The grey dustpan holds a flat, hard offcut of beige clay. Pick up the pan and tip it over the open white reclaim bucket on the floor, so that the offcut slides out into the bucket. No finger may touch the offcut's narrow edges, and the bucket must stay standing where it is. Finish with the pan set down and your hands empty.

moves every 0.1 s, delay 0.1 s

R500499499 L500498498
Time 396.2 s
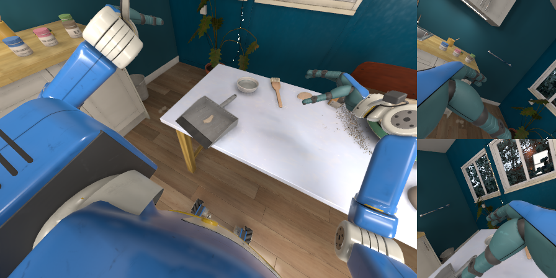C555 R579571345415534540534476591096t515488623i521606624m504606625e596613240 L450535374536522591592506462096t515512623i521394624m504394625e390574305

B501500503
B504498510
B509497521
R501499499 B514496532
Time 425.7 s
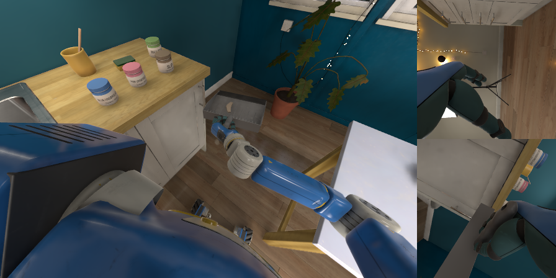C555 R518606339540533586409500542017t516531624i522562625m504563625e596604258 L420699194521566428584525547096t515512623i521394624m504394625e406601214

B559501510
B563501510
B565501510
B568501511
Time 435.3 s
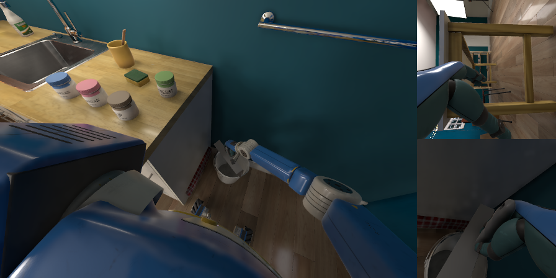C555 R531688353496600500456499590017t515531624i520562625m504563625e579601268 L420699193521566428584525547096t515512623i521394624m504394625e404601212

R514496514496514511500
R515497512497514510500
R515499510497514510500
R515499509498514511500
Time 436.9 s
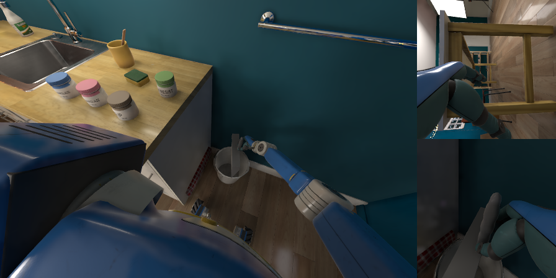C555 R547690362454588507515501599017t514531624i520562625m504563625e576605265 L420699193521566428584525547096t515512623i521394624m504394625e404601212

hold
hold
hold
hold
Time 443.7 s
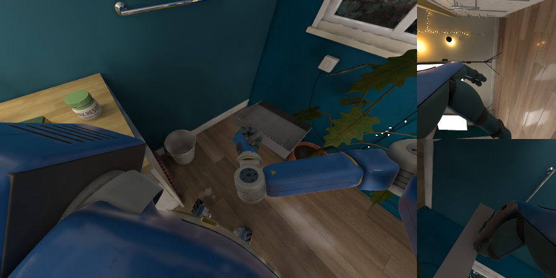C555 R542607322572530563434500575017t516531624i521562625m505563625e603566272 L421700193521566428584525547096t515512623i521394624m504394625e405601212

B496500498
B490499496
B483500493
B476500490
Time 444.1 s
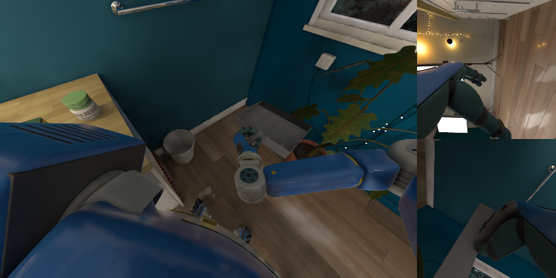C555 R542608322572530563434500576017t516531624i521562625m505563625e601566272 L420699193521566427584526547096t515512623i521394624m504394625e404601211

B470500487
B465500485
B459500482
B454500480
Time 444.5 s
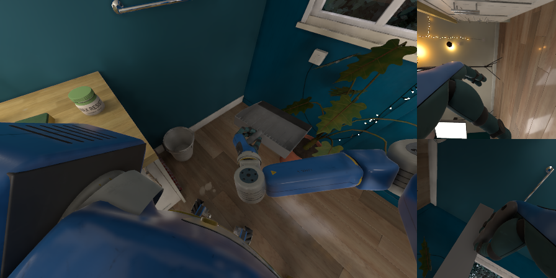C555 R542607322572530563434500575017t516531624i521562625m505563625e602566272 L420699193521566427584525547096t515512623i521394624m504394625e404601211

B449501478
B445501476
B441501474
B438501472
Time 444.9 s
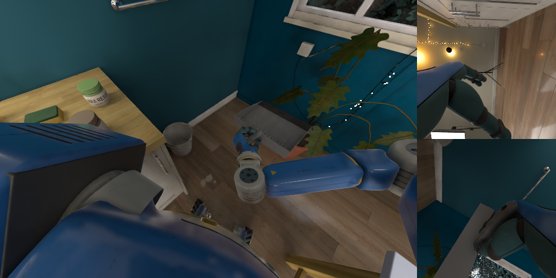C555 R542607322572530563434500575017t516531624i521562625m505563625e601566269 L420699193521566428584525547096t515512623i521394624m504394625e403601210

B434501471
B432501470
B430501469
B429501469
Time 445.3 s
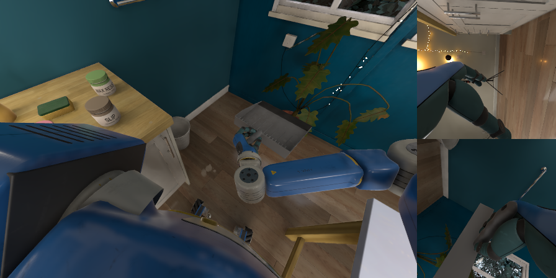C555 R542607322572530563434500575017t516531624i521562625m505563625e602566273 L420699193521566428584525547096t515512623i521394624m504394625e404601212

B428501469
B427501468
B429502469
B431502469
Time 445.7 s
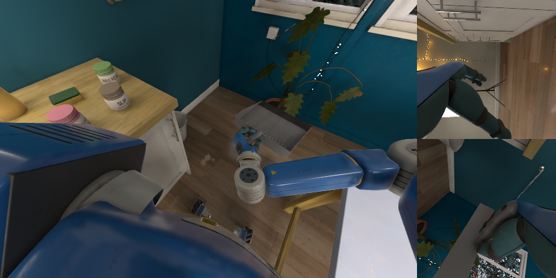C555 R542607323572530563434500575017t516531624i521562625m505563625e601566269 L420699194521566428584525547096t515512623i521394624m504394625e402601210

B431501469
B434501471
B436501473
B439501474
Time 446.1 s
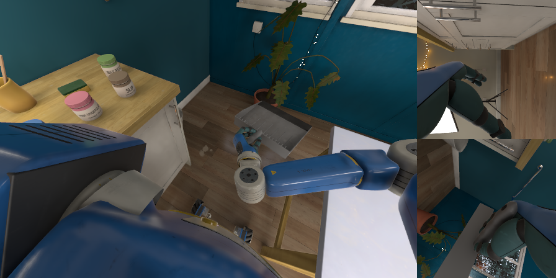C555 R542607323572530563434500575017t516531624i521562625m505563625e601566269 L420699194521566428584525547096t515512623i521394624m504394625e403601210

B443500475
B448500477
B453500479
B458501481
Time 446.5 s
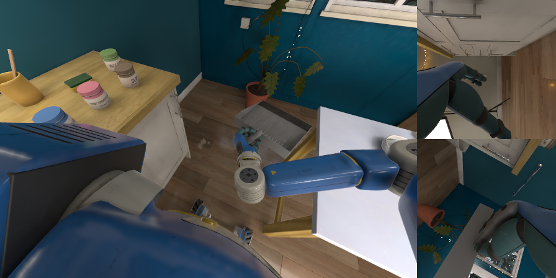C555 R542607323572530563434500575017t516531624i521562625m505563625e602567273 L420699194521566428584525547096t515512623i521394624m504394625e404601212

B464501484
B470500487
B475500489
B481500491
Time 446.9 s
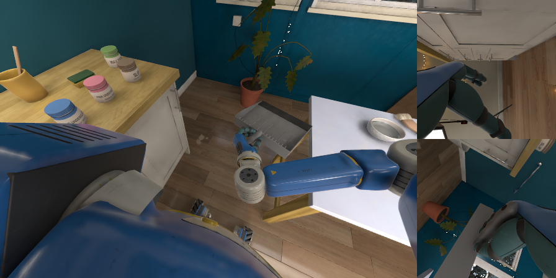C555 R542607322572530563434500575017t516531624i521562625m505563625e602566273 L420699194521566428584525547096t515512623i521394624m504394625e405601212

B488500494
B494500498
hold
hold
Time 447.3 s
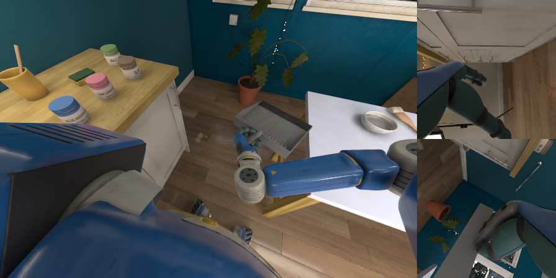C555 R542607322572530563434500576017t516531624i521562625m505563625e602566273 L420699194521566428584525547096t515512623i521394624m504394625e404601212

hold
hold
R507498499501501499500
R516499500501503499500
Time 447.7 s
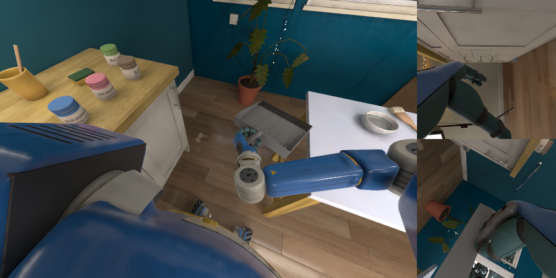C555 R543607322572530562435500576017t516531624i521562625m505563625e603566272 L420699193521566428584525547096t515512623i521394624m504394625e405601212

R528500501501506499500
R538501501500508499500
R547501500501510499500e524491479
R550501499501510499500e524489477
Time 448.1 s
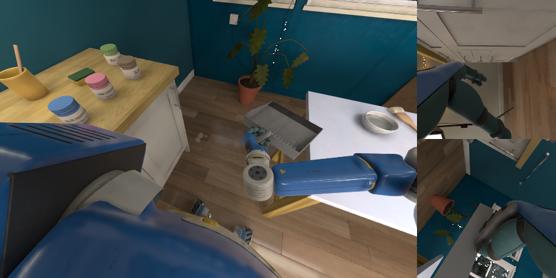C555 R558608323579529554444500583017t516531624i521562625m505563625e611564265 L420699193521566428584525547096t515512623i521394624m504394625e404601212

R551502498501511499500e523490476
R551503496501511499500
R551503493501511498500
R551503491501510498500
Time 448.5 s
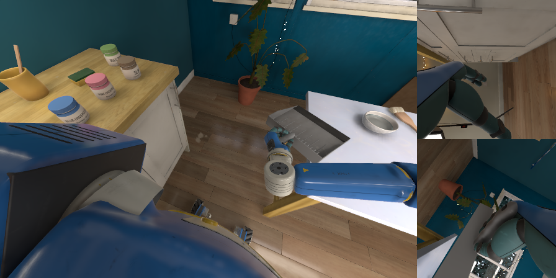C555 R578610322586529543456500590017t516531624i521562625m505563625e620561254 L420699193521566428584525547096t515512623i521394624m504394625e404601212

R550504490501510499500e516491474
R550505489501510499500i499489496m500492496
R549506487501511498500
R548507485500510499500
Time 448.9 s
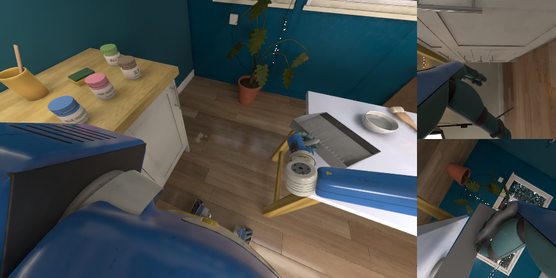C555 R602613317592527528471500596017t516531624i521562625m504563625e627558242 L420699193521566428584525547096t515512623i521394624m504394625e404601212

R547509484500510500500e510494475
R546512483500510500500e508496477
R539516484500509501500e507498480
R532518486500507503500
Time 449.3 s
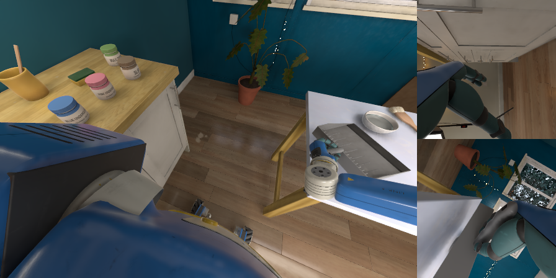C555 R620618311594529516484500599017t516531624i521562625m504563625e630557232 L420699193521566428584525547096t515512623i521394624m504394625e404601212

R521517490500504503500
R510514494500502503500
R503512497500501504500
R501509499499500504500t500517495i500491498m500494498
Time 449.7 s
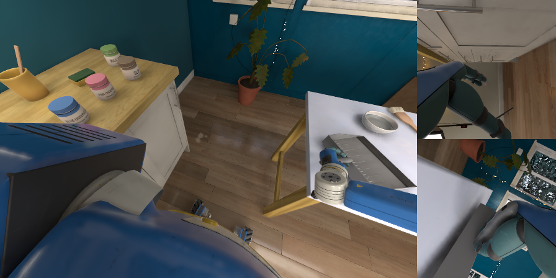C555 R628627307593536510490499599017t516531624i521562625m504563625e631559228 L420699194521566428584525547096t515512623i521394624m504394625e404602212

R499505500499500502500t500506498i500497499m500498499
Rt500499500i500501500m500501500
Rt500497500i500503500m500504500
Rt500495500i500505500m500505500
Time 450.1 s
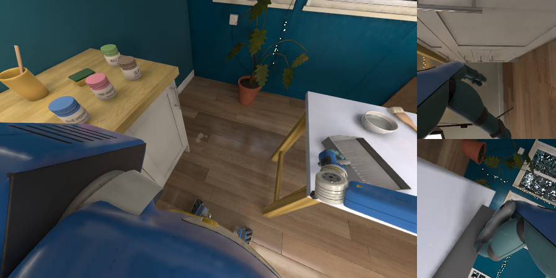C555 R628628307592537510490500599020t515529624i521564625m504564625e631559229 L420700194521566428584525547096t515512623i521394624m504394625e404602212

Rt500483500i500517500m500517500
Rt500479499i500519500m500518500
Rt500485500m500514500
Rt500494500
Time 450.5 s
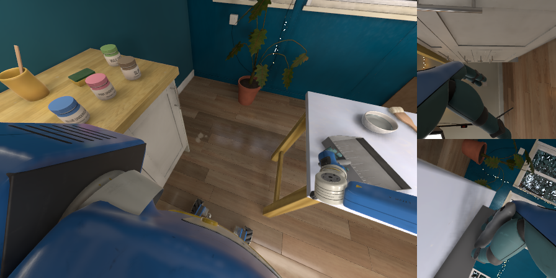C555 R628629307592537510490500599054t515512624i522581625m504581625e631559229 L420700194521566428584525547096t515512623i521394624m504394625e404602212

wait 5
R499499500
hold
hold
hold
R498493500t500489500i500511500m500511500
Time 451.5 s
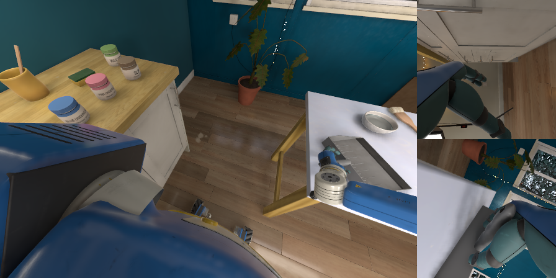C555 R628629307592537510490500599060t515509624i522584625m504584625e631559229 L420700194521566428584525547096t515512623i521394624m504394625e404602212

R497487499t500479498i500522499m500522500
R495479499m500520500
R492472499e502483498
R488465499t500495500e502479499
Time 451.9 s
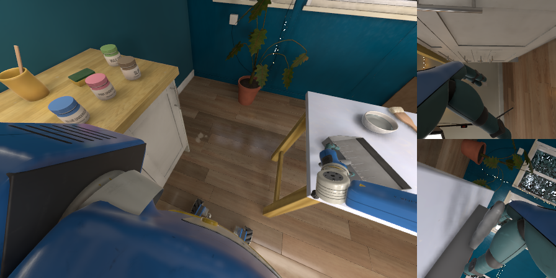C555 R627623307592537510489500599096t515491623i522605624m504605625e632555228 L420699194521566428584525547096t515512623i521394624m504394625e404602212

R484462498
R483465498
R483471498
R486480498
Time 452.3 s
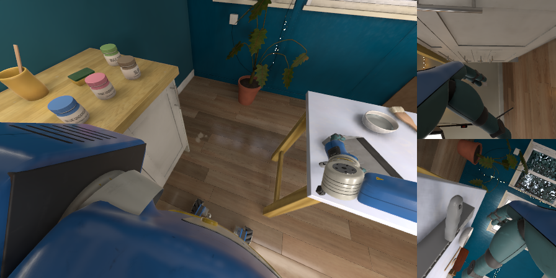C555 R620608306592537510489500599096t515488623i522606624m504606625e632548228 L420699194521566428584525547096t515512623i521394624m504394625e404601212

R490486499
R495493500
hold
hold
